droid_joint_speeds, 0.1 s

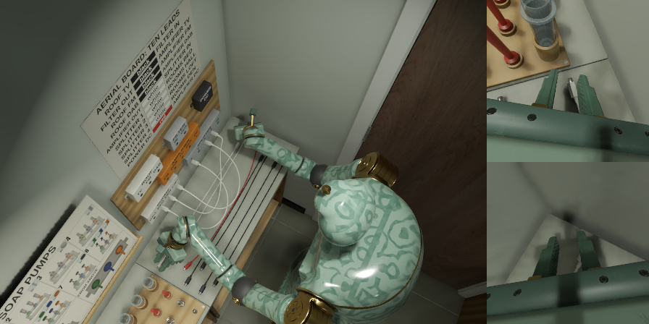R joints 34 6 -4 89 4 -97 81, 617 -360 52, 49 -51 -71, -76 -65 -6, 28. L joints 44 0 -18 74 7 -124 111, 605 288 53, 24 67 -71, 89 -44 -11, 29. Torso joints 272. Base. Camera 171 392 1593, 22 -36 -91, -87 -49 -2

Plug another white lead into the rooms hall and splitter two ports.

[0.20, -0.23, 0.09, -0.39, -0.38, -0.18, 0.46, 0.74, 0.09, -0.28, 0.08, -0.42, -0.27, -0.04, 0.52, 0.74, 0.000, 0.000, 0.000, 0.00]
